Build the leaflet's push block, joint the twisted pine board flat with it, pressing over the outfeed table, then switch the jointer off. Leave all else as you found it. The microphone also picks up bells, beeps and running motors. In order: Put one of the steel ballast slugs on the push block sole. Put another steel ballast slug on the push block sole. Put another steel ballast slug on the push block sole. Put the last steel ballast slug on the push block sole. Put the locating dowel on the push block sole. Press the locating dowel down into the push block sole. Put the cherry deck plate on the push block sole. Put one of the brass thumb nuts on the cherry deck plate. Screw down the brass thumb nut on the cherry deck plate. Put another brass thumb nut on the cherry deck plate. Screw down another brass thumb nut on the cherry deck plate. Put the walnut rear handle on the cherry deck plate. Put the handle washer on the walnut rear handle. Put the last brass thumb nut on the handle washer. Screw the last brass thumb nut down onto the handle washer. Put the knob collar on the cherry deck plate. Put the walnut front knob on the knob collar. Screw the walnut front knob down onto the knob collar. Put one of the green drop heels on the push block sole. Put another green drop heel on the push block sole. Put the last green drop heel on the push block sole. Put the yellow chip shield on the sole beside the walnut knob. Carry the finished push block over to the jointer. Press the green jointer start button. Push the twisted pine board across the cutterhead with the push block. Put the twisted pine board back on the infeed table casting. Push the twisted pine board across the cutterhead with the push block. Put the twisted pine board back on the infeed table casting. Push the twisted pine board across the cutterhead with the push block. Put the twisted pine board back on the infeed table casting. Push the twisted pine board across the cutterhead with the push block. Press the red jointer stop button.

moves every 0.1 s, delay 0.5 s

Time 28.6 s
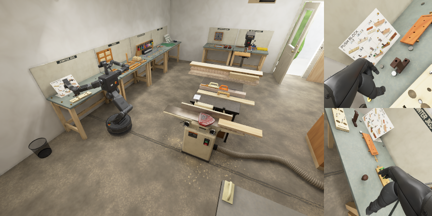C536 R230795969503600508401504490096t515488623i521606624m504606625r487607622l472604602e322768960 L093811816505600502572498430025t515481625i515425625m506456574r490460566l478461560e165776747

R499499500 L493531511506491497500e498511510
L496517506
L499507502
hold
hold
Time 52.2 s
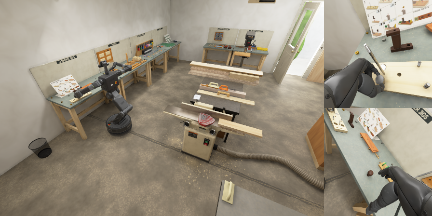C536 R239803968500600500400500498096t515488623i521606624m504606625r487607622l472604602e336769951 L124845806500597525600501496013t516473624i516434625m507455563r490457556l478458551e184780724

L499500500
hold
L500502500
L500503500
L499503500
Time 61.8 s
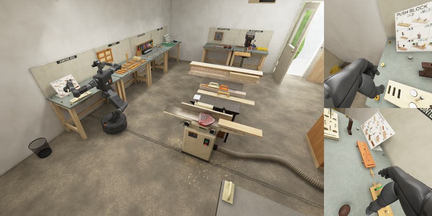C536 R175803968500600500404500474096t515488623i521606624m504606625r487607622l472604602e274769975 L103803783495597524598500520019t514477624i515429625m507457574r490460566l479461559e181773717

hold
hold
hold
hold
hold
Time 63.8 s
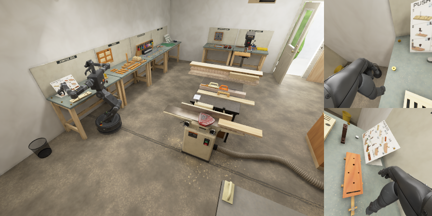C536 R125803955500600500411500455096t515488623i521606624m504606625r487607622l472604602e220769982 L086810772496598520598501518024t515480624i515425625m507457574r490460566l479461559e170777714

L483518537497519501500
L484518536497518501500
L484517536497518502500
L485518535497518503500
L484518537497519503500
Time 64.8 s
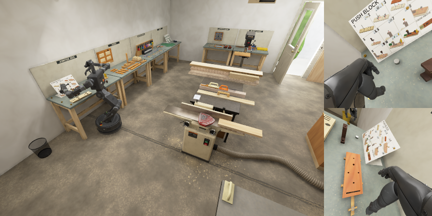C536 R125803955500600500411500455096t515488623i521606624m504606625r487607622l472604602e220769982 L070828810503600507589500454025t515480624i515425625m507457574r490460566l479461559e142789736

L492510520498510501500e489500523
L496505510499506501500
hold
hold
hold
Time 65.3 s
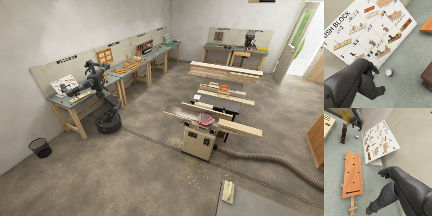C536 R125803955500600500411500455096t515488623i521606624m504606625r487607622l472604602e220769982 L062838829501600502568500427025t515481624i515425625m507457574r490460566l479461559e131793754

hold
L500499500
L501500500
L502504502
L504509505
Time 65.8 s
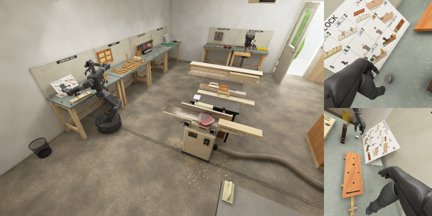C536 R125803955500600500411500455096t515488623i521606624m504606625r487607622l472604602e220769982 L060841835500600500560500420025t515481624i515425625m507457574r490460566l479461559e128793760

L505515507
L505518507500499500500
L503518504
L501515501
L500511499
L501508499
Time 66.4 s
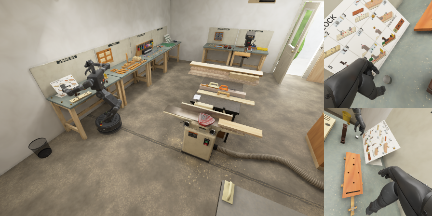C536 R125803955500600500411500455096t515488623i521606624m504606625r487607622l472604602e220769982 L060843836500600500561500420025t515481624i515425625m507457574r490460566l479461559e129794761

hold
hold
L500499499
Lt500495500i500505500
hold
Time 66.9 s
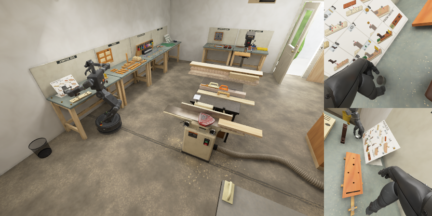C536 R125803955500600500411500455096t515488623i521606624m504606625r487607622l472604602e220769982 L061851838500600500561500421025t515481624i515425625m507457574r490460566l479461559e129798763

Li500505500
Lt500497500i500505500
Lt500497500i500505500
Li500505500
Li500503499
Lt500491498i501510497m500500498r500500498l500500499
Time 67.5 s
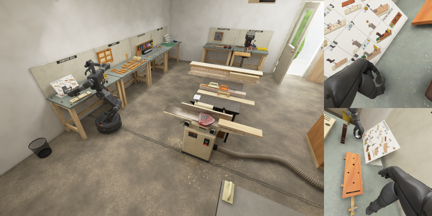C536 R125803955500600500411500455096t515488623i521606624m504606625r487607622l472604602e220769982 L061852838500600500561500421019t515477624i515429626m507457574r490460566l479461559e130799763

Lt501483495i502517494m500500497r500500497l500500497
Lt502481494i503519494m500500497l501500497
Lt502481494i503519494m500500497r500500497
Lt501481495m500500497r500500497l501499498
Lt501482495m500500497l500500498
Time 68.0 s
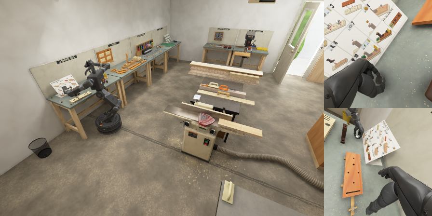C536 R125803955500600500411500455096t515488623i521606624m504606625r487607622l472604602e220769982 L061852838500600500561500421015t515475624i515433626m507457574r490460566l479461559e129799763

Lm500500497r500500497l500500498
Lm500500497l500500498
Lt502481495m500500497r500499497l500499498
hold
Lm500500497l500499498
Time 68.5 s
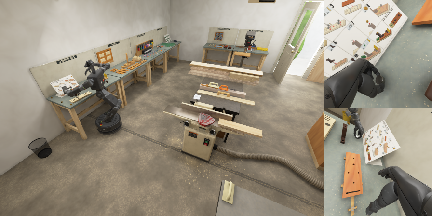C536 R125803955500600500411500455096t515488623i521606624m504606625r487607622l472604602e220769982 L061852838500600500561500421013t515473624i516435625m507456570r490460561l479460555e130799763

L501497499
L501494499m500499498r500499499l500499499
L502487499
L505480500500502500500
L512470502500504500500r499499499
L522462504500506500500e500483486
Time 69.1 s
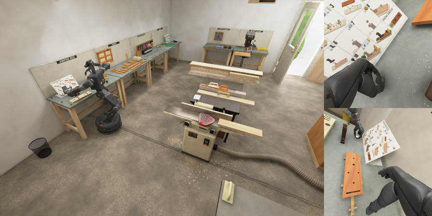C536 R125803955500600500411500455096t515488623i521606624m504606625r487607622l472604602e220769982 L061852838500600500561500421013t515473624i516434625m507456565r490459557l479459552e130799763

L529455505501508500500e501480484
L532452505500509500500
L533452505500509500500
L534453506500509500500
L537463506500510499500
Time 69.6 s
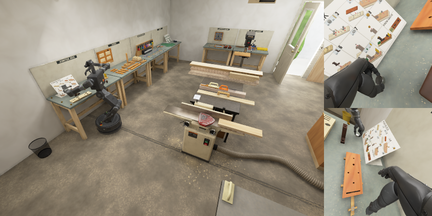C536 R125803955500600500411500455096t515488623i521606624m504606625r487607622l472604602e220769982 L063845838500600500559500419013t515473624i516434625m507455563r490458556l478459551e129796761

L545475509500512499500
L552488509500513499500
L555495510500514500500e505500490
L555502510501514499500e504502493
L552509510500513499500
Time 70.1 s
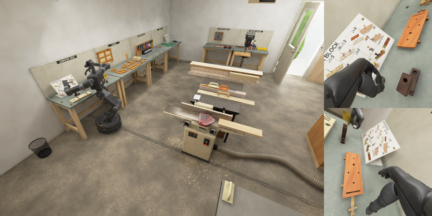C536 R125803955500600500411500455096t515488623i521606624m504606625r487607622l472604602e220769982 L079822841499600500547500412013t515473624i516434625m507455563r490458556l478458551e130787754

L548520509500512499500
L542531508500511500500
L538539506500511499500
L537543506500511499500
L533538506501509500500
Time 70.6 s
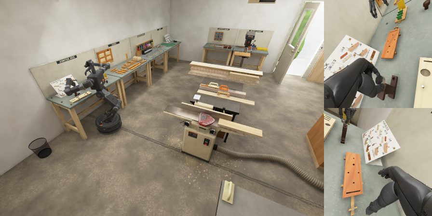C536 R125803955500600500411500455096t515488623i521606624m504606625r487607622l472604602e220769982 L104816846499600500526500404013t515473624i516434625m507455563r490458556l478458551e132785749

L526529505501507500500
L517518502
L508508500500502500500
L502502499
hold
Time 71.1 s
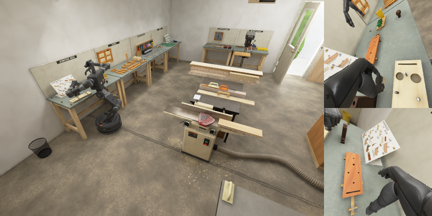C536 R125803955500600500411500455096t515488623i521606624m504606625r487607622l472604602e220769982 L126832850500600499507499400013t515473624i516434625m507455563r490458556l478458551e135795749

hold
hold
hold
L500498499
hold
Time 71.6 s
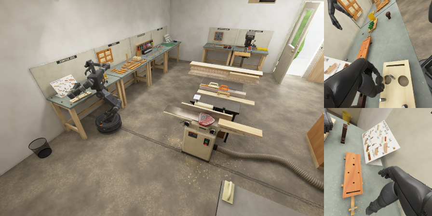C536 R125803955500600500411500455096t515488623i521606624m504606625r487607622l472604602e220769982 L133841851500600500500500400013t515473624i516434625m507455563r490458556l478458551e137800749

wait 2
L501500499
L503501499
L504502499
L505503499
L505503499
L505503499
L504503500
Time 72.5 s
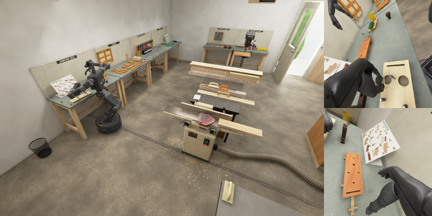C536 R125803955500600500411500455096t515488623i521606624m504606625r487607622l472604602e220769982 L133840851500600500500500400013t515473624i516434625m507455563r490458556l478458551e137800749

L503504500
L503505499
L502505499
L501504499
L500503499
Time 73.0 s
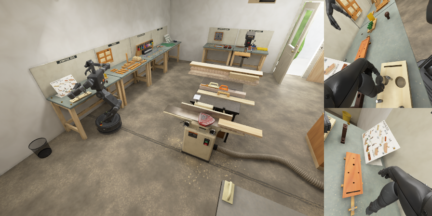C536 R125803955500600500411500455096t515488623i521606624m504606625r487607622l472604602e220769982 L136842851500600500500500400013t515473624i516434625m507455563r490458556l478458551e137801749

L500503499
L499503499
L499502499
L500502499
hold
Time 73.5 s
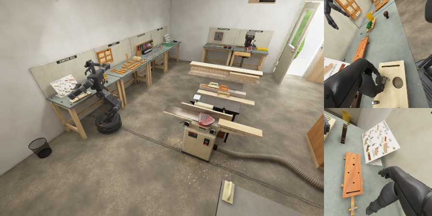C536 R125803955500600500411500455096t515488623i521606624m504606625r487607622l472604602e220769982 L137845851500600500500500400013t515473624i516434625m507455563r490458556l478458551e138803749

hold
L500499499
hold
hold
hold
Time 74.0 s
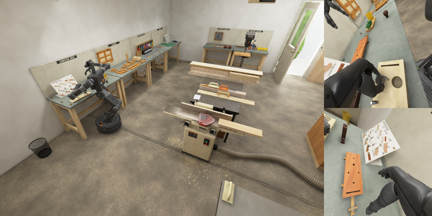C536 R125803955500600500411500455096t515488623i521606624m504606625r487607622l472604602e220769982 L137846851500600500500500400013t515473624i516434625m507455563r490458556l478458551e139804749

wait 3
Ri498500500m500487500r500495501
Ri496500500m500461491r500472499l501485506
Ri495500500m501444468r501440477l505454502 Lt503481494i502518494r500499500
Rm502454454r502441452l507437478
Ri498500500m502477460r505466447l506453454
Rm501494479r503492468l504481457
Rr500500492l500500479
Rr500500498l501500496
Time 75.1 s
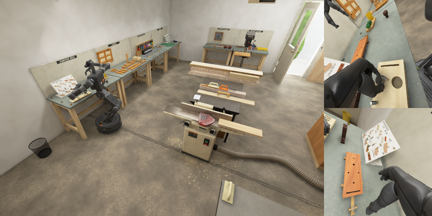C536 R125803955500600500411500455089t515488623i518605624m504579621r487588622l472595606e220769982 L137846851500600500500500400013t515473624i516435625m507455563r490458556l478458551e139804749

R497501499500501500500t500504501i500496501m500500499r499500498l501500497 Lt500488497i502511497
R489505498499505500500t500510501i500490501 Lt500498500i500502500
R478511498498509499500t500511501i500489501l500501498 L499500499t500501500i500499500
R467517498497514499500t500513500i500487500 L499500499t500501500i500499500
R459521498496517499500t500512500i500487500 Lt500502500i500498500
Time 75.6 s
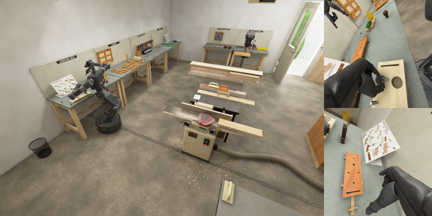C536 R125803955500600500411500455072t515488623i516605624m506544575r491540569l478539562e220769982 L137846851500600500500500400013t517473624i515434625m507455563r490457556l478458551e139804749

R456523497496519500500t500513500i500487500 Li500498500
R456523497496519500500t500514500i500487500 L500499499
R458523497496519500500t500505500i500496500 L500496499i500498500
R458523497496518499500t501520497i501481497m500500498r500501498l500500498 L500491499
R457523497496519500500t500501500i500497500m500499500r500501500l501500500 L500483499i500499500m500501505r500502503l500501501
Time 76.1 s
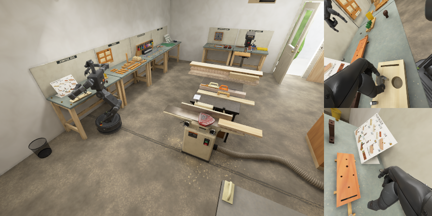C536 R118807955501600497406500465053t515500624i516593625m506544574r490540567l479539560e214769983 L137846851500600500500500400016t517475624i515433625m507455563r490457556l478458551e139804749

R457523498497519501500t499502500 L500479499t499501500i500499500m500501506r500503504l501502505
R457523498497519502500i499506501m500500501l500500501 L501478499i500499500m499500507r500502507l500501504
R459522497496519502500e463506489 L500480496500499500500m499500506l500501503
R458522497496519502500 L499480489500497500500m500500502r500500504l500500502
R458522498496519502500 L498477479500495500500t499500500m500500502
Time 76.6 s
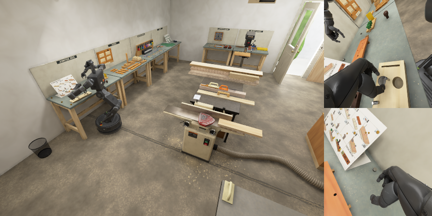C536 R094820954501599488400501500020t516522623i516570624m506544573r490540566l479539559e195770983 L137844851500600500500500400018t517476624i515431625m507456563r490457556l478458551e138803749

R459523497496519502500 L496469468500492500500m500500502r500500502l501500502
R462520497497518502500 L495461462500489500500r500500502
R469516498498514501500 L495459459500488500500m500500502l500500502
R479510499499510501500 L496459460500489499500
R490504500 L495460460500489499500l500500501
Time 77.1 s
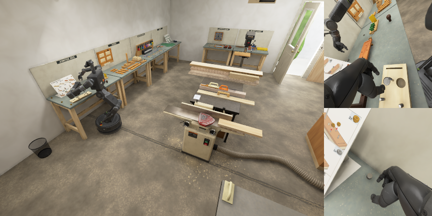C536 R072832953494598482405500532025t515519624i515574625m506543574r490541566l478539560e175774978 L136834848500600500503500400019t516477624i515429625m506457571r490460564l478460556e137798748

R498500500500502501500 L495462460500489500500
L495466456500488500500
L494475452500487500500
R501498499 L493487448499486499500
L492496444499485499500
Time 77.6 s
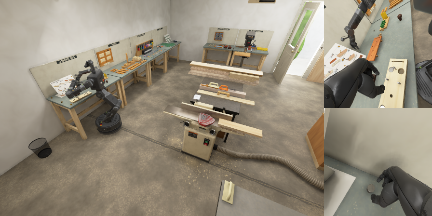C536 R056841953488597479415501553025t515519624i515574625m506544574r490541566l478539560e159780969 L134817831500600500519500402019t515477624i515429625m506457574r490460566l478460559e146786732

L492499444500485500500
L492499443500485500500
L493500443500486500500
L492500442499485500500
L492499444499485500500
